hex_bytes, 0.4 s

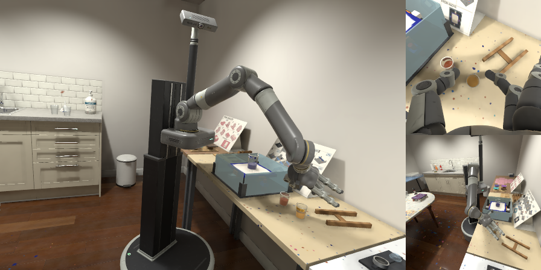R 480 381 914, 44 71 54, 78 -1 -62, 57, tips 0 -43 176, 30 125 157, 0 37 178, -30 125 157. Base. Camera 516, 2 20 98, 99 -10 0

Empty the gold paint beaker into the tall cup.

65F82C9817FF80F7E29E68008008008008167E4800800800800800800800800800
